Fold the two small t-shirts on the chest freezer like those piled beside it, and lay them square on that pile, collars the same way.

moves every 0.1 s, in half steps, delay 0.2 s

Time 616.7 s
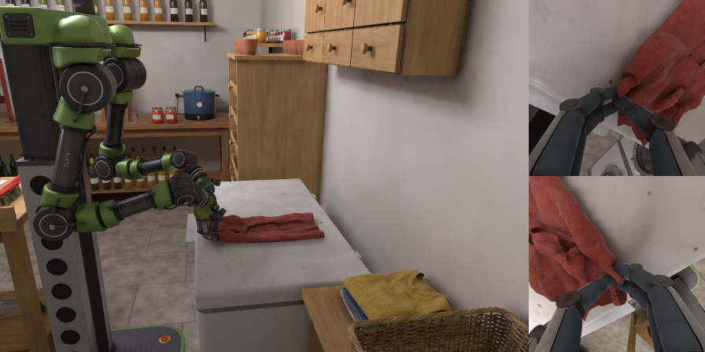C519 R459650535516597521449526418000t500492645i512506647m488505647e359616489 L454649567524596483572471437000t500505646i512493648m488495647e348617615

R512466502501500494500 L512464502
R514464503502500492500 L514464503501500494500
R516462503502500492500 L516462503501500494500
R518462503502500492500 L518462501502500492500
R520460504501500494500 L520462502
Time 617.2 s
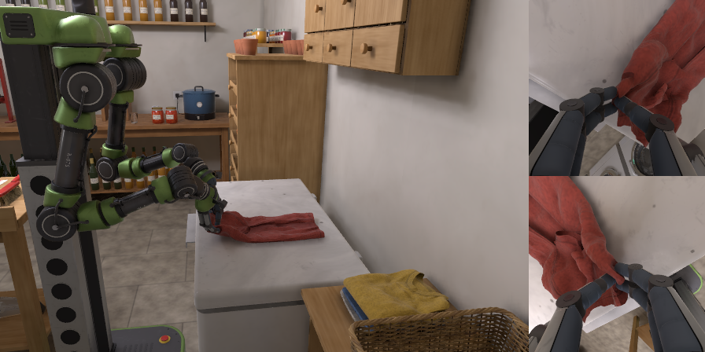C519 R461644536520596521450529418000t500492645i512506647m488505647e360616490 L456643567526596485572471437000t500505646i512493648m488495647e351618614

R522462504501500494500 L522462504502500492500
R524460503502500492500 L526460505502500492500
R526460503 L528462505
R528462503501502494500 L528462505501498494500
R531462506 L530462504
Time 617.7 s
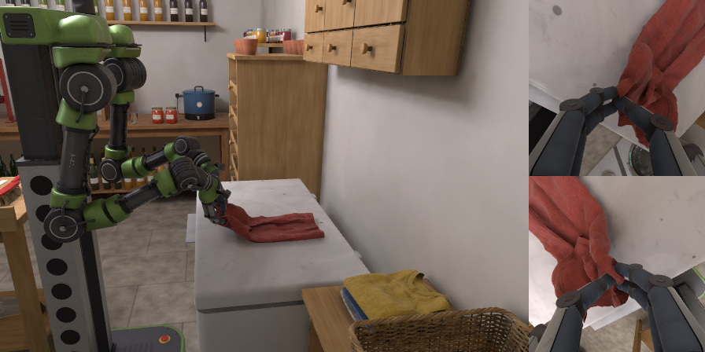C519 R466635537525594522452532418000t500492645i512506647m488505647e366618491 L461635568531594486571468437000t500505646i512493648m488495647e356619612

R533462506501502496500 L532462504501496496500
R535462507501502496500 L538462505
R538462505501502496500 L539462508500496498500
R540464506501504496500 L541464508501498496500
R544466506 L542466506501498496500
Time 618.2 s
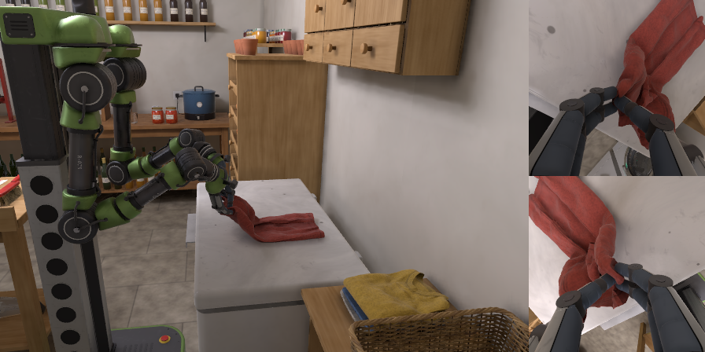C519 R472628538528593523452534419000t500492645i512506647m488505647e373620493 L467628569533593487571466438000t500505646i512493648m488495647e363620609

R545470509500504498500 L544472506500496498500
R545474509502504500500 L546474507500494500500
R547476509502506502500 L547476509497494504500
R549478507501506504500 L549478507497494504500
R551480508499506506500 L553480508497494506500
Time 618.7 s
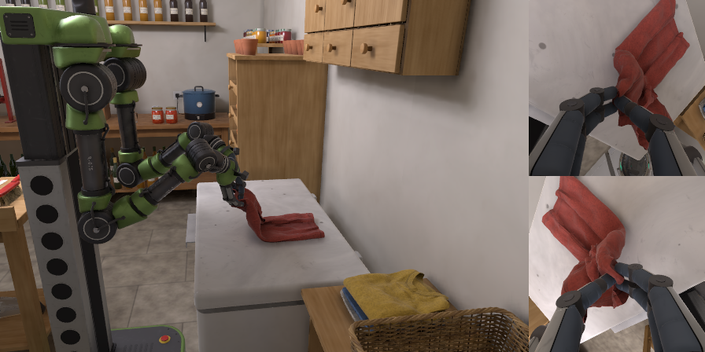C519 R482621539529593522450535420000t500492645i512506647m488505647e385621496 L477621570535593488572465440000t500505646i512493648m488495647e374621606

R553482508499506506500 L555482509499494506500
R555484509499508506500 L555484509499494506500
R555488509501508506500 L553488510499494506500
R555492509501506506500 L553494510499494506500
R553498508499506506500 L553498510499494506500
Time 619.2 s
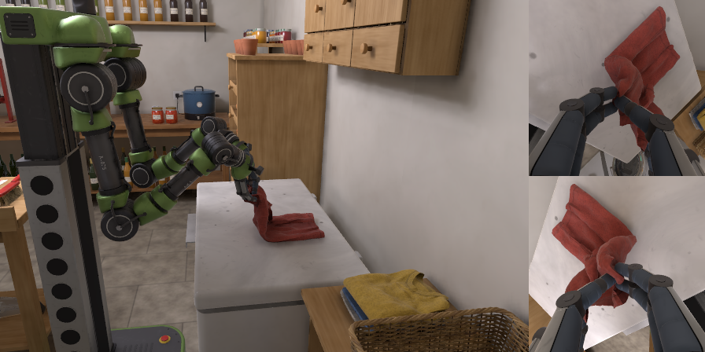C519 R493618541526594521446533423000t500492645i512506647m488505647e399620499 L488618572531594488576467443000t500505646i512493648m488495647e387620603

R553502508499504506500 L555502509499494506500
R553504510499504506500 L555504509499494506500
R553506510498504508500 L553506508498494508500
R553508508498506510500 L551508508498496510500
R551512508498506512500 L549514507498496512500
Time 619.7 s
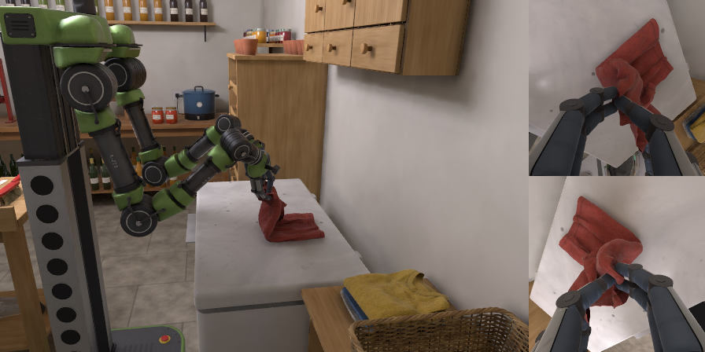C519 R505618543522595520441529425000t500492645i512506647m488505647e414617502 L501618574527596488580471447000t500505646i512493648m488495647e401617601

R548518507497506514500 L547518509497494514500
R545522509497506516500 L545522509497494516500
R543526508497506516500 L543524508497494516500
R543526508497506516500 L542526506497494516500
R542528506497506516500 L539528508499494516500
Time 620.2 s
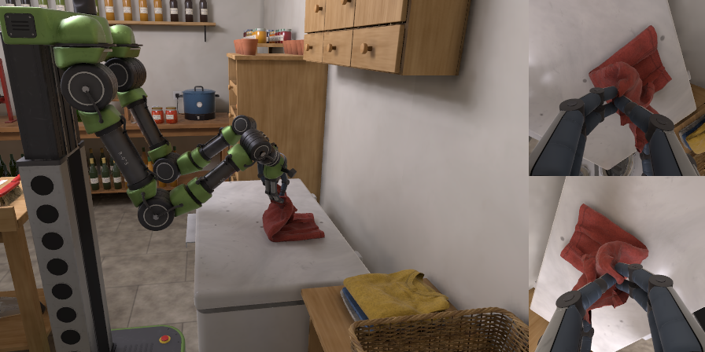C519 R515621544514597518436523427000t500492645i512506647m488505647e423614504 L510621575519597488584477450000t500505646i512493648m488495647e410613601

R538528505497506516500 L537528507499494516500
R536528505497506514500 L535528507499494514500
R533528506497506514500 L533530506499494514500
R531528506497504514500 L531530506497496514500
R529530506497504514500 L529528506497496514500
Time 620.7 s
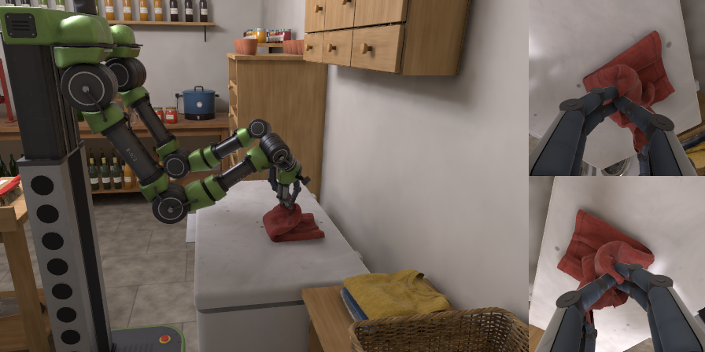C519 R524627546503599515431513429000t500493645i512506647m488505647e432610507 L518627577508599487588487454000t500505646i512493648m488495647e419609601

R528528505498504512500 L528528505498496512500
R526528505498504512500 L528528503500496512500
R526526505498504510500 L526528503500496510500
R526526503496504509500 L524526505500496510500
R524526503496504509500 L524524505500496508500
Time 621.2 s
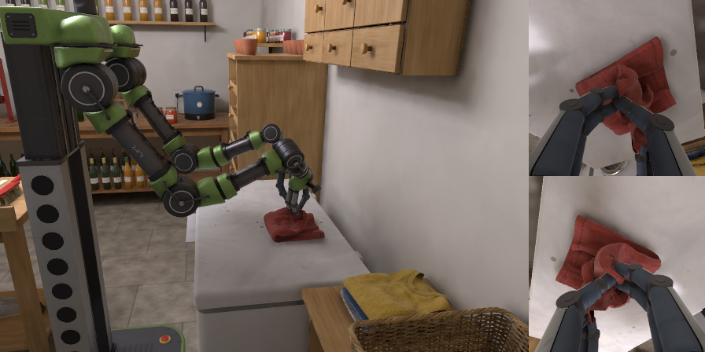C519 R530634547493599513427504431000t500493645i512506647m488505647e441604509 L525634578497599486590496457000t500505646i512493648m488495647e428603601

R522524504497504507500 L522524504500496508500
R520522504497502507500 L520522504500498508500
R518520503497502506500 L518520503500498508500
R516520503497502507500 L518518503501498506500
R516518503 L516518503501498506500
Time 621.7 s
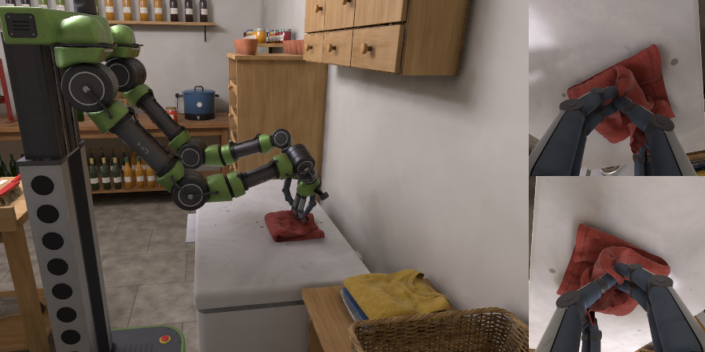C519 R535639548488599511426498433000t500493645i512506647m488505647e446601510 L530639578491599486591502459000t500505646i512493648m488495647e433599601

R514516503499502506500 L514516503501498506500
R510512502499502504500 L507512503
hold
L500502500
hold
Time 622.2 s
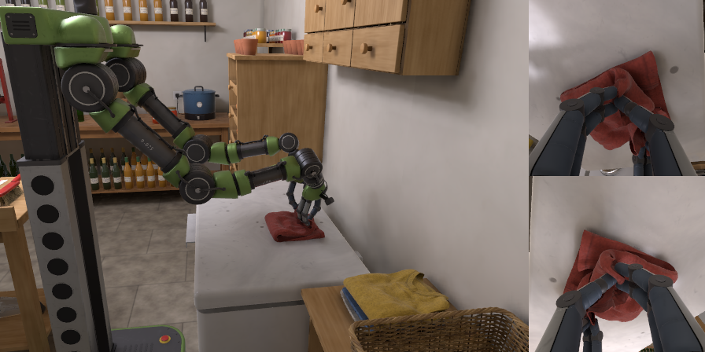C519 R539643548483598510425493434000t500493645i512506647m488505647e451596511 L533643579487598486592507461000t500505646i512493648m488495647e438595601

L498498500
hold
R496494501 L496496501
R490488500500500498500 L490490500498500498500
R484482499501498494500 L484482499499502496500
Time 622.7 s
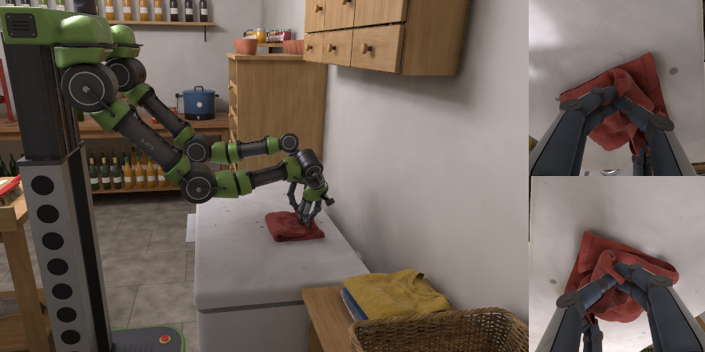C519 R539644548483598510425493434000t500493645i512506647m488505647e451596511 L534643579487598486592507461000t500505646i512493648m488495647e438595601

R478476496502498492500 L478476496500502492500
R474474495503498493500 L476470495500502492500
R472468495503498493500 L472470495500502490500
R470468496504496491500 L470468496500504490500
R466466496504496491500 L466468496500504490500
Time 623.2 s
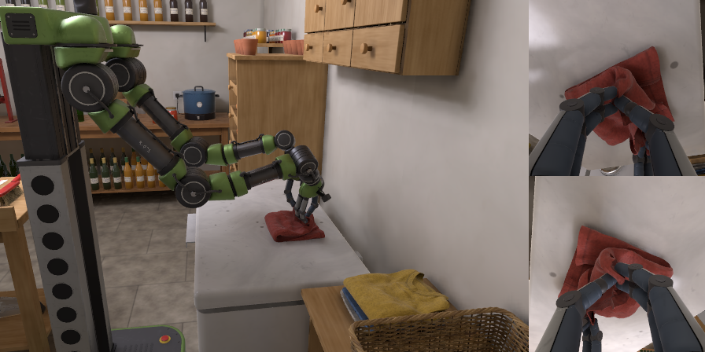C519 R536640548487599511425497434000t500493645i512506647m488505647e447599510 L530640579491598486592503460000t500505646i512493648m488495647e435598601

R462466495504496489500 L462464495500504488500
R460464494505496487500 L458464494501504486500
R456464494503494484500 L456464494501506486500
R454464493503494484500 L454464493501506484500
R452466493503494484500 L454466493501506484500
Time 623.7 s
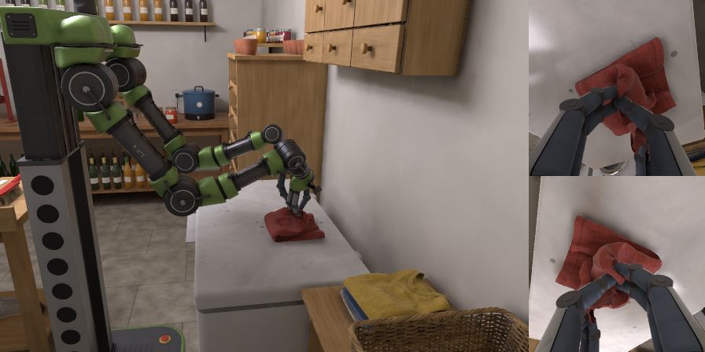C519 R528632547496599514428506431000t500493645i512506647m488505647e438606508 L523632577500599486590494457000t500505646i512493648m488495647e425605601

R452468493503494484500 L452468493501506484500
R452472493503494484500 L452472495501506484500
R452476493503494484500 L452476495503506484500
R454480493503494484500 L452480493503506484500
R454482493503494486500 L454482493503506486500
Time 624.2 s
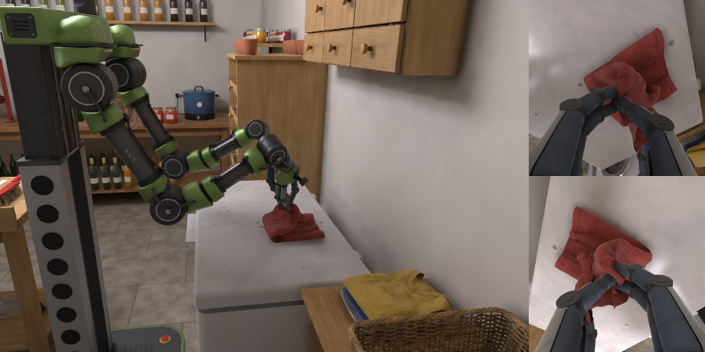C519 R519626545507599516432516429000t500493645i512506647m488505647e428612506 L514626576511598487587484453000t500505646i512493648m488495647e415611601

R456484494503494486500 L456484494501506486500
R458486494502496488500 L458488494500504488500
R462490495502496488500 L462490495502504488500
R466492496502496490500 L466492496502504490500
R474494497502496492500 L474494497502504492500
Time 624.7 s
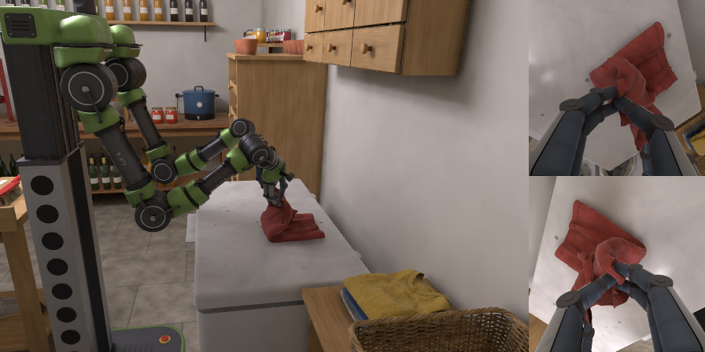C519 R512623544515597518436523427000t500493645i512506647m488505647e420616504 L506623575520597487583477450000t500505646i512493648m488495647e407615601

hold
R492498498 L492498498
L496498499
hold
hold
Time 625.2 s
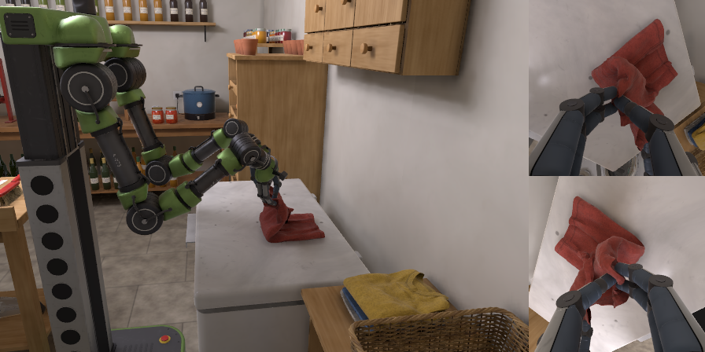C519 R508622543519596519439527426000t500493645i512506647m488505647e414617502 L503622574524596488581474448000t500505646i512493648m488495647e401617601

hold
R502502500500502502500 L502502500500498502500
R508506502499502504500 L510506502499498504500
R516508503498504508500 L516510503498496508500
R520512504498504510500 L520512504498496510500
R522512504498504510500 L522514504498496510500
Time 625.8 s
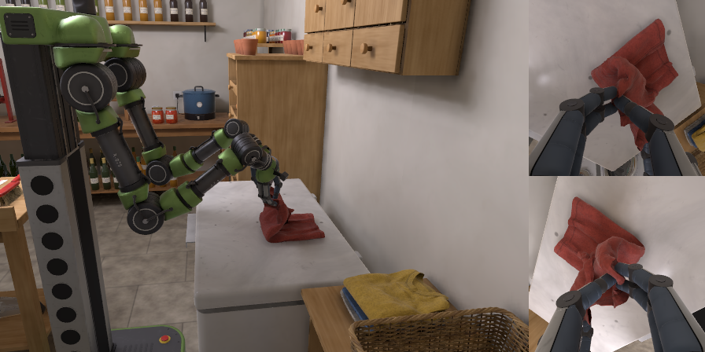C519 R509623543517597518437525426000t500493645i512506647m488505647e416617503 L504623574522597488582475449000t500505646i512493648m488495647e403616601

R522514504498504510500 L522514504498496510500
R524516505498504512500 L524516505500496512500
R526518505497506514500 L526518505499494514500
R528522505497506516500 L529522506499494514500
R529526506497506516500 L531524506497494516500
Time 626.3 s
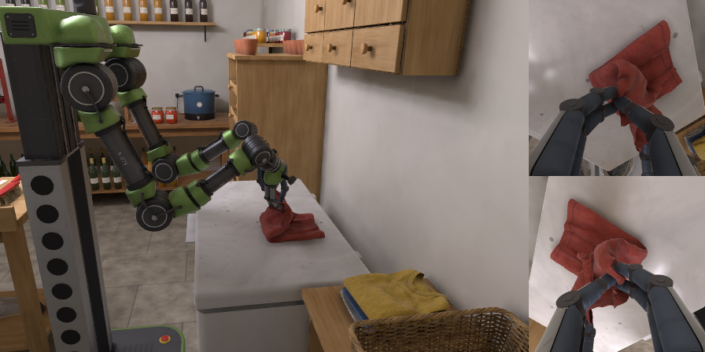C519 R514626544510598517434519428000t500493645i512506647m488505647e421615504 L508626575515598487585481452000t500505646i512493648m488495647e408614601

R531528506497506516500 L532526504497494516500
R531528506497506516500 L532528504499494516500
R531528506497506516500 L529530506499494516500
R532530504497506516500 L529530506499494516500
R530528504495504515500 L529530506499496516500
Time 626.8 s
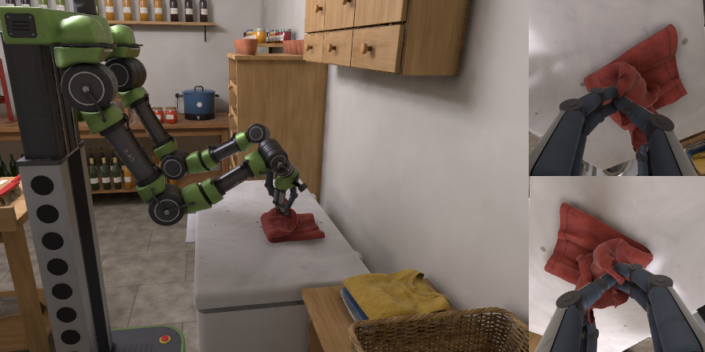C519 R520632545499599514429509430000t500493645i512506647m488505647e429612506 L515632576504599486589491456000t500505646i512493648m488495647e416611601

R528528505495504515500 L528528505499496516500
R524528505495504513500 L526526505499496514500
R522526504495504513500 L522526504499496514500
R520524504495502513500 L520524502501498515500
R518522503495502513500 L518522501501498515500
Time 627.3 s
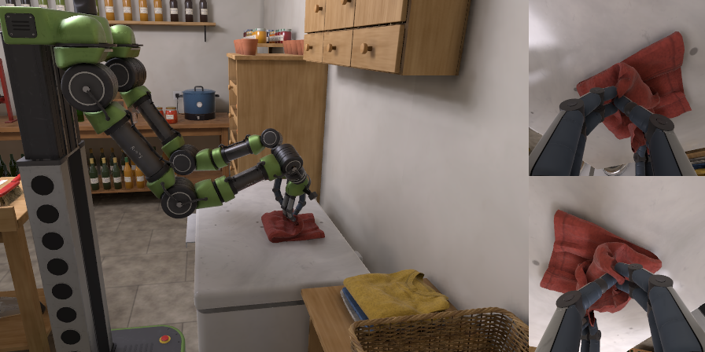C519 R527639546487599511426498433000t500493645i512506647m488505647e439606508 L521639577491599485591502459000t500505646i512493648m488495647e426605601

R516520503496502511500 L514520503500498512500
R512518502496502511500 L512518502500498510500
R510516502496502509500 L510516502500498510500
R508514502497502507500 L508514502500498508500
hold
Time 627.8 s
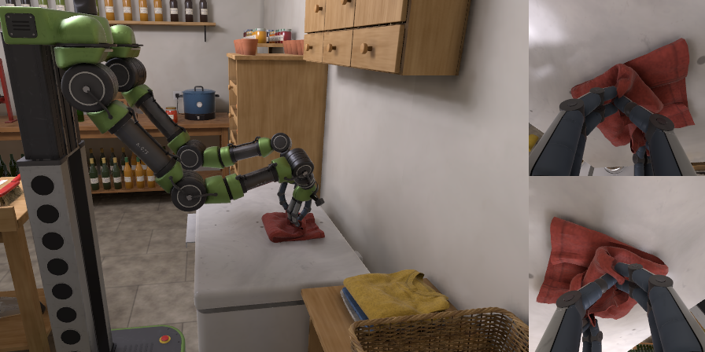C519 R530644547478597508426489434000t500493645i512506647m488505647e445601510 L525644578482597485591510460000t500505646i512493648m488495647e433600600

hold
hold
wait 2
Rt500527483i500477487m500479488 Lt500471482i500524487m500521489
R498500502500500498500t500518490i500486492m500488493 L500500500t500482488i500515491m500512492
R500500502498498498500t500498497i500504497m500505498 L500500500502502498500t500503497i500497497m500495498
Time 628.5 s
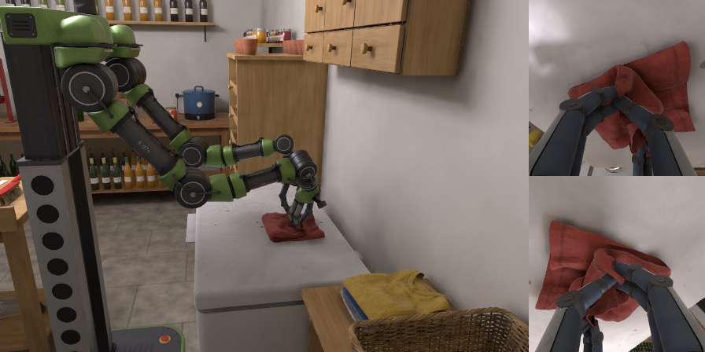C519 R531645547477597508426487434000t500493645i512506647m488505647e447600510 L525645578480597485591512461000t500505646i512493648m488495647e434598600

R500500502499498496500t500484500i500517499m500517500 L500500500503502496500t500517500i500485499m500485500
R500498500499498494500t500481501i500519500m500519500 L500500500503502494500t500521501i500483500m500481501
R498498500499500494500t500482502i500517501m500517501 L500500502503500494500t500519502i500485501m500483502
R498500500497500493500t500493501i500507501m500508501 L500498500503500494500t500508500i500493500m500491500
R500500500497500493500m500502500 L498498500503500494500i500498500m500497500
Rt500501500i500499500 L498500500503502494500
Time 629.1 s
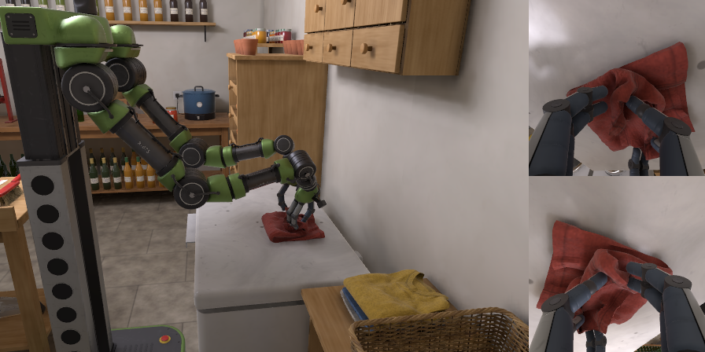C519 R531645547480598507426489434032t500475645i512524646m488524646e445601511 L526645578483598487591511460031t500525646i512476647m488477647e433599600

R500500500499498494500m500499500 L498500500503502494500
hold
R498500502499500496500 L500498500503500496500
R500498502499500496500 L502500500503500496500
R502498502499500494500 L502500500503500494500
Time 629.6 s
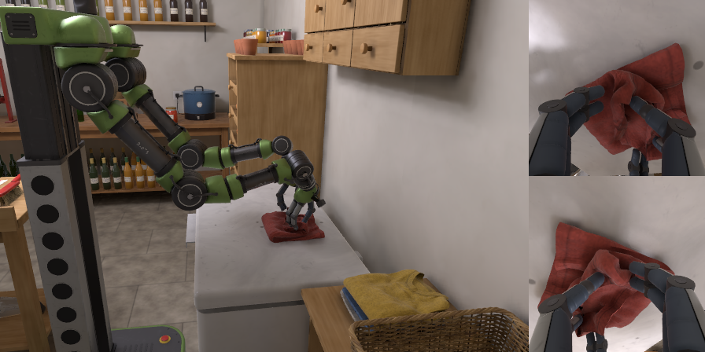C519 R531646547483598506426491434033t500475645i512524647m488524647e444602511 L526645578486598489591509460033t500525645i512476646m488475646e432600600

R506498501497500493500 L504500501505500495500
R508500502497500493500 L506500501505498493500
R508500502497502493500 L510500502505498493500
R510502502498502491500 L510502502505498493500
R511502504498502489500 L512502502505500493500
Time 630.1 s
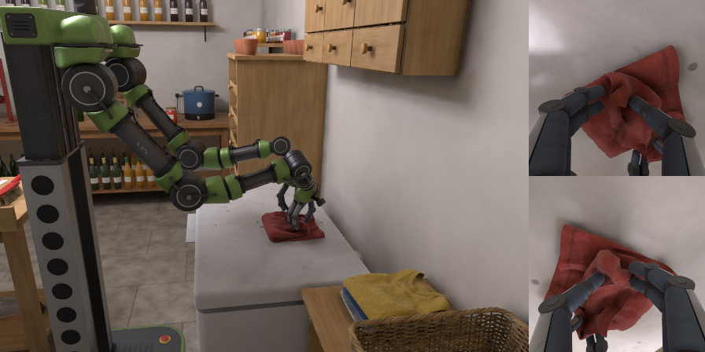C519 R533646547488599504425493434032t500475645i512524646m488524647e444602511 L527646578490599492592506460033t500525645i512476646m488475646e431601599

R515502505498500489500 L514502501506500491500
R517502505498500489500 L518502501504500491500
R522502504498502489500 L522502502504498489500
R524502505498502487500 L526502503504498489500
R528502505498502487500 L528502503504498489500
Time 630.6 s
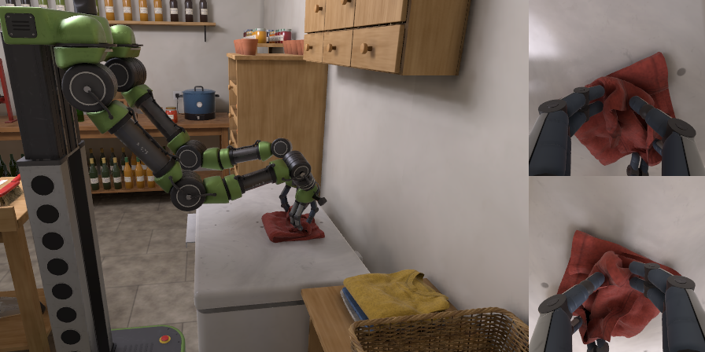C519 R536646548494600503425498434032t500475645i512524646m488524647e443602512 L531646578495600496592503461033t500525645i512476646m488475646e432600598

R527502507501502486500 L528502503504498489500
R527500507501502486500 L528500503503498486500
R526500505503502486500 L526498503503498486500
R524498505503500486500 L522498504501500486500
R522498504504500489500 L522498504501500486500
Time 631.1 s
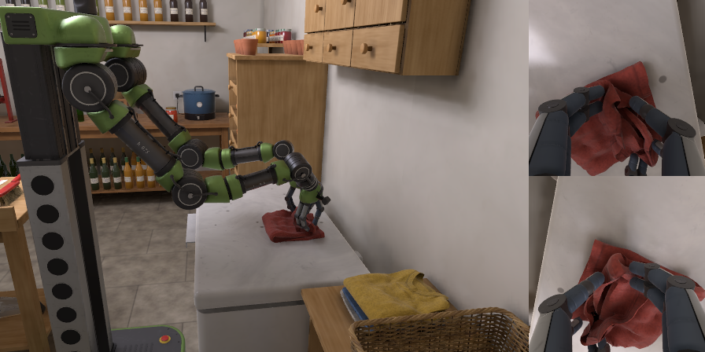C519 R542647549503600503424504436032t500475645i512524646m488524647e444602512 L537647579504600499593496462033t500525645i512475646m488475646e433599598

R522498504504500489500 L522498504501500486500
R522498504504500489500 L522498504500500488500
R522498504503500486500 L522496504500500488500
R522498504502500488500 L522496502500500488500
R522498504502500488500 L522498502500500488500
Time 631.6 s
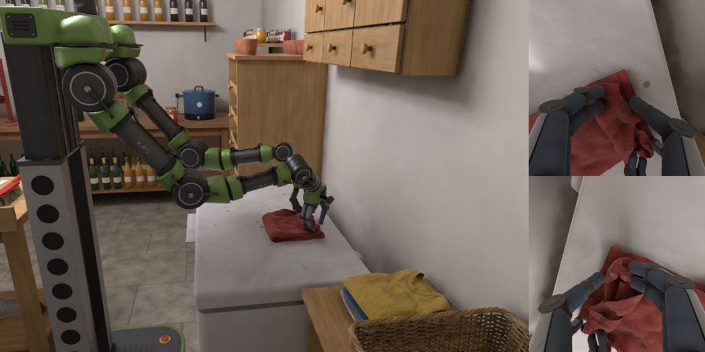C519 R548647550511599505424512436032t500475645i512524646m488524647e445601512 L543647580513599499592488462033t500525645i512475646m488475646e433599598

R520496504504500491500 L520498502500500490500
R520496504504500491500 L520498504500500490500
R520498504502500490500 L520498504500500490500
R518498503502500490500 L518498503500500492500
R515498505502500492500 L518498503502500492500m500501500
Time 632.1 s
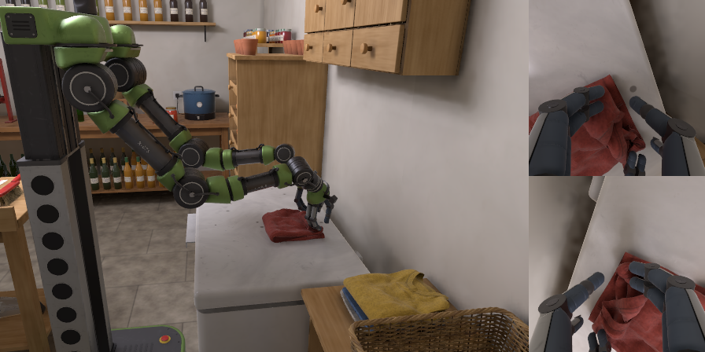C519 R553647551519598507425519436032t500475645i512524646m488524647e445601512 L548647580520598499591481462033t500525645i512475646m488475646e434598598

R513498505502500492500 L514496503502500492500
R510498502
R504498501 L504498501
L500498500
hold
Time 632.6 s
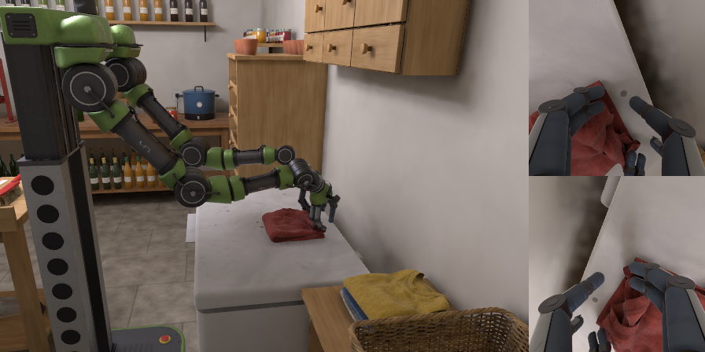C519 R556647552523597508426523436032t500475645i512524646m488524647e446600512 L551647581525597500590477462032t500525645i512475646m488476646e435598598

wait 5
R496490499500494500500 L498490502500506500500
R496480497498488500500 L496480501502512500500
R497472495498482500500 L495472503502516500500
R495468493496480499500 L493468505504520501500
R495466493496476499500 L493468507504524501500
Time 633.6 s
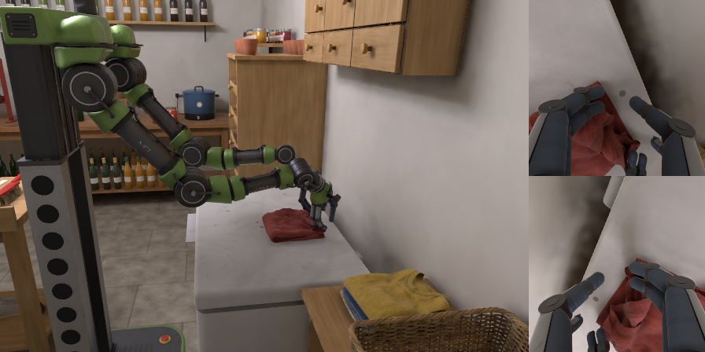C519 R556645552524597509429523434032t500475645i512524646m488524647e447600512 L551645581525597499588477459032t500525645i512475646m488476646e435597599

R494466491496474499500 L491466506504526501500
R492470488496472499500 L488470508502530500500
R490472488498470500500 L488470508502530500500
R490472488500468500500 L486472510502532500500
R488472488500466500500 L486472510500534500500
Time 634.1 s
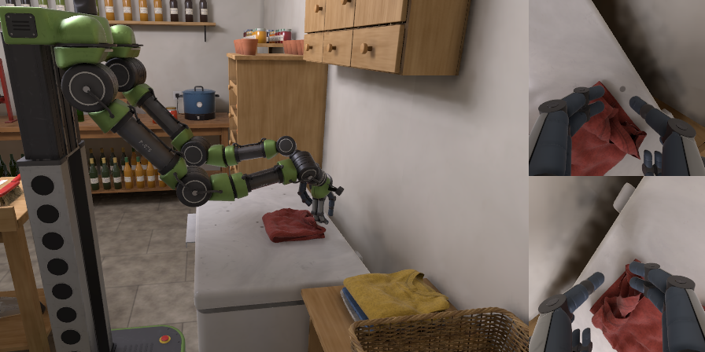C519 R555639550523597510442522422032t500475645i512524646m488524647e448599510 L550639582524597497580478443032t500525645i512475646m488476646e436597601

R487472485500466500500 L482474509500534500500
R486474487498466500500 L482476509500534500500
R484476487500466498500 L480478508500534500500
R484480487500466498500 L480480508500534500500
R482484486500468500500 L480482508500532500500
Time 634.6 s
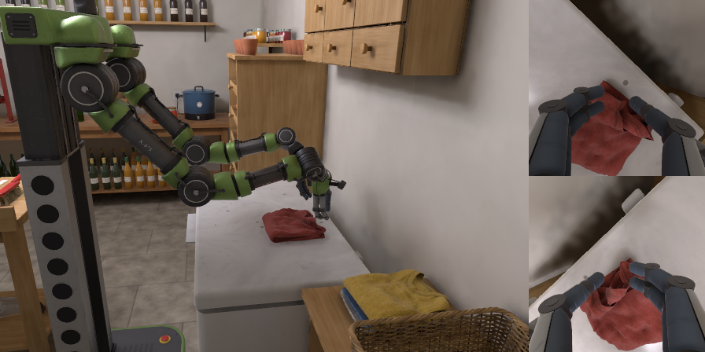C519 R553634547520597514462521410032t500475645i512524646m488524647e451597507 L547634584523597493564479426032t500525645i512475646m488476646e437596604

R482486486498470500500 L480486508500530500500
R484488489498474500500 L480488508500528498500
R484490489500476500500 L480492506500524498500
R485494491500478500500 L482494507502522500500
R485496491500482500500 L484496507502518500500
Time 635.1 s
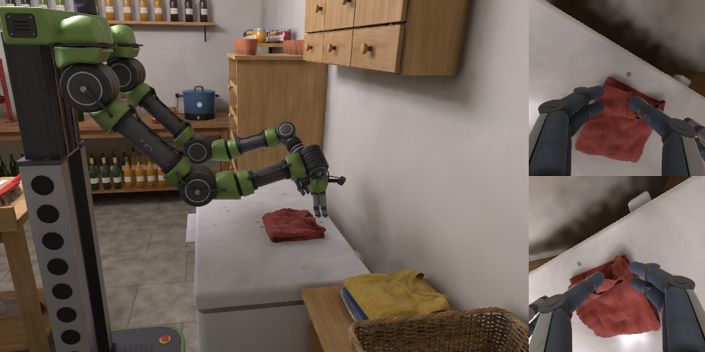C519 R550631545518597518481521404032t500475645i512524646m488524647e452596506 L544631585522597488548479415032t500525645i512475646m488476646e437596606

R491498494500488500500 L489496504
L491498502500506500500
R496498499
hold
L498498500
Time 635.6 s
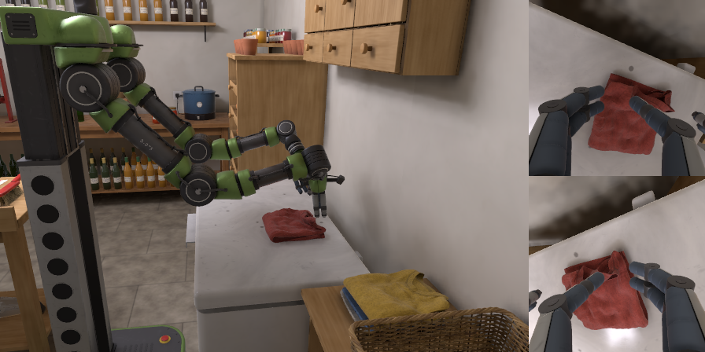C519 R548631543516597519492521403032t500475645i512524646m488524647e453595504 L541631586521597487538479410032t500525645i512475646m488476646e437596607

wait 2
R489498502498496500500 L489500496502504500500
R480500506496494499500 L478502490502506500500
R472500509494492499500 L466504485504510501500
R468502510494490499500 L461508482506510501500
R465504512492488500500 L457512482506512501500
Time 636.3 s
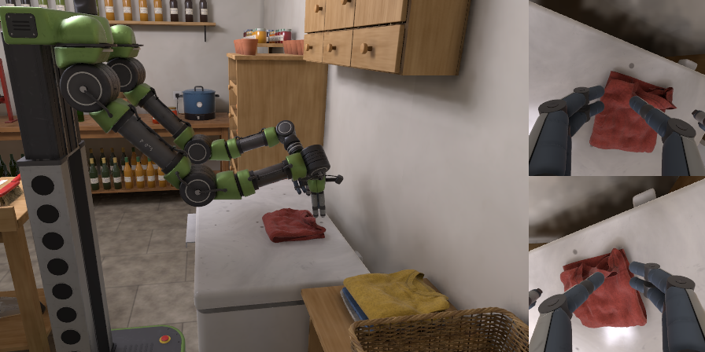C519 R546631544515597518495519402032t500475645i512524646m488524647e452596505 L539631585520597487535480408032t500525645i512475646m488476646e436597607

R463508513492486500500 L455516479507514503500
R464510516490486500500 L455520479507516503500
R464514516490486500500 L455522479507518503500
R466516516490484500500 L457526480508518502500
R469520514490484500500 L459530482508518502500
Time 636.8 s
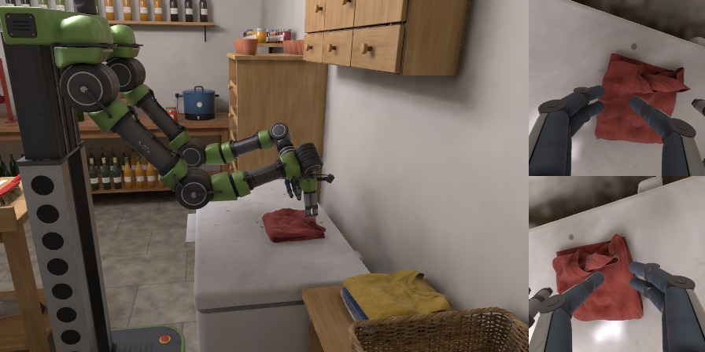C519 R540632546514598514503514401032t500475645i512524646m488524647e449599506 L531634582518598490527485405032t500525645i512475646m488476646e432601605

R473522515490484500500 L464530485508516502500
R477524514490484500500 L468534486507514503500
R481526515490488498500 L474534487508510502500
R485526513492492498500 L478538490
R488530510494498499500 L479540492504502501500
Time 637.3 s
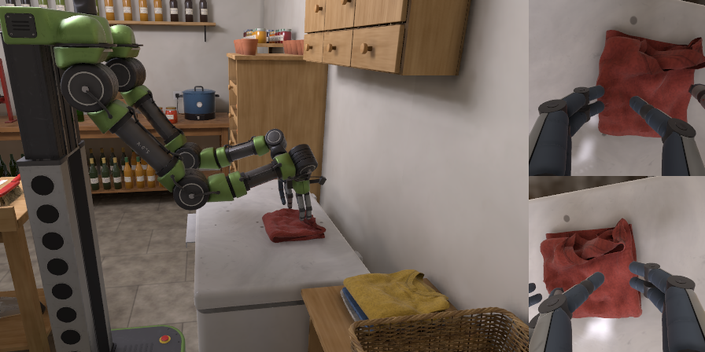C519 R534637549513599508514507401032t500475645i512524646m488524647e447600509 L523641578515599493516491402032t500525645i512475646m488476646e427604603

R490532508496500499500 L483538495504500501500
R492532509496500499500 L487536495
R495528507496500499500 L491532496504498501500
R501518506 L494520497
R506510503 L496510499
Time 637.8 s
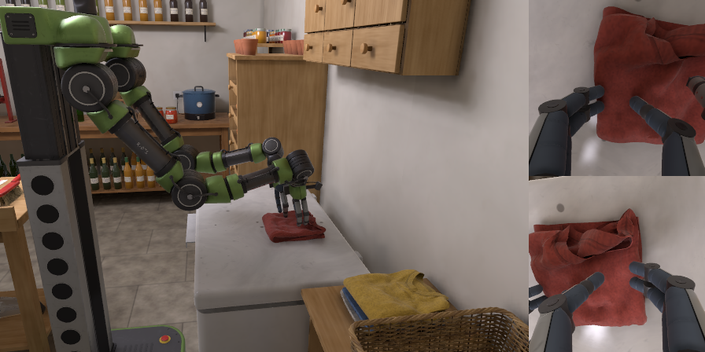C519 R533644551513599504516502401032t500475645i512524646m488524647e445602510 L520649577515599497515494401032t500525645i512475646m488476646e423606602

R512502502
R514500503500500498500
R518500503 L498498500
R520500504
R522500504500500498500
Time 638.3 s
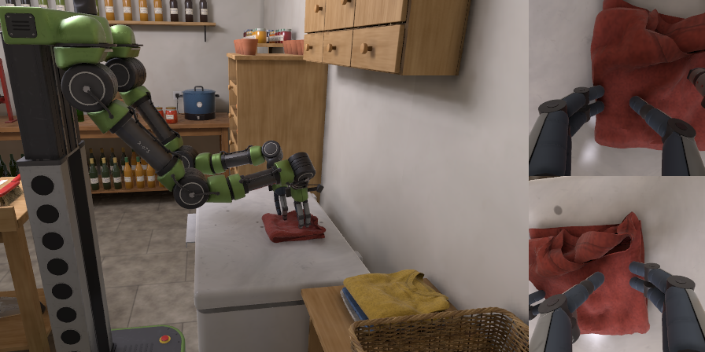C519 R535646552514599504516502401032t500475645i512524646m488524647e446600511 L520651577515599497515495401032t500525645i512475646m488476646e423607602

R522500504
R523500506500500498500
R525498507
R525500507
R525502507
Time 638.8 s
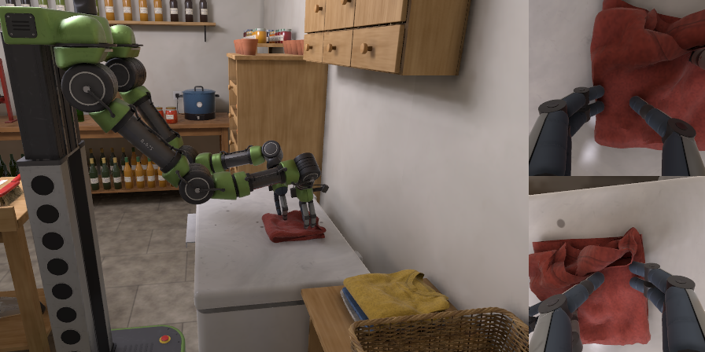C519 R540646553515599504516502401032t500475645i512524646m488524647e451596512 L520651576515599497515495401032t500525645i512475646m488476646e423607602

R525502507
R525502509
R525502509
R525502509
R521502508500500500500
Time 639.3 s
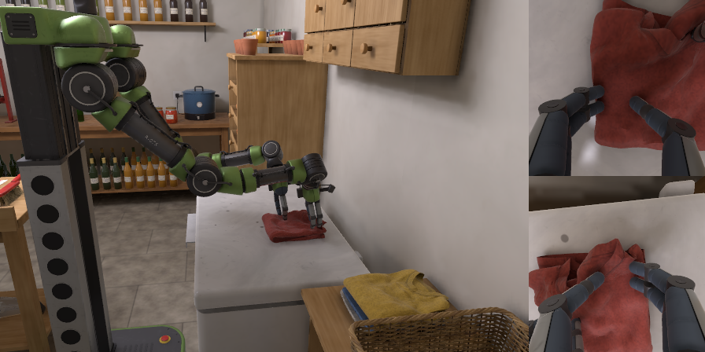C519 R546647555515599504516502401032t500475645i512524646m488524647e456591514 L520651576515599497515495401032t500525645i512475646m488476646e423607602

R519502508
R517502507500500502500
R517502507
R513502507
R509502506
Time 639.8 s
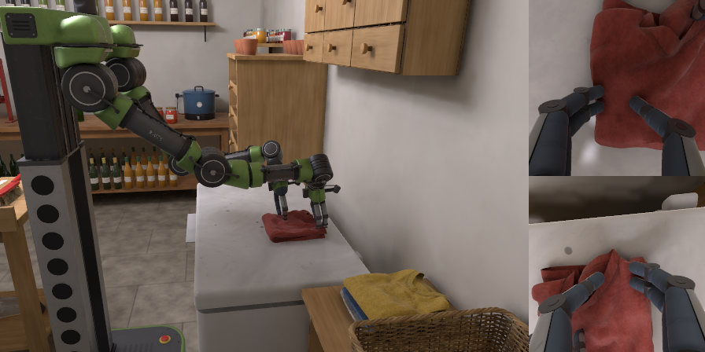C519 R550648556514599504516502401032t500475645i512524646m488524647e461585515 L520651576515599497515495401032t500525645i512475646m488476646e423607602

R506500503
hold
hold
hold
hold
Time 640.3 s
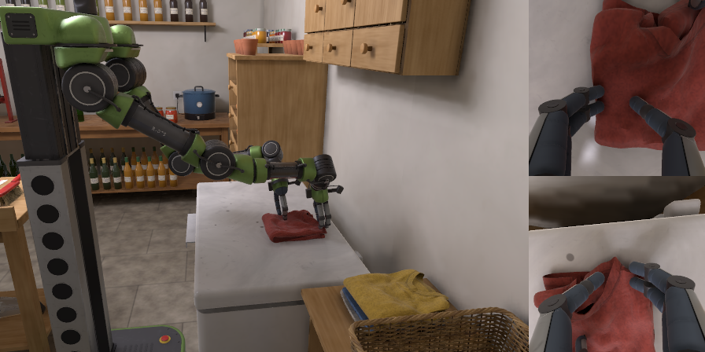C519 R553649557514599504516502401032t500475645i512524646m488524647e464580516 L520651576515599497515495401032t500525645i512475646m488476646e423607602

hold
hold
hold
R494496499
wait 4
R498502500
R498506500500500502500
R498510500
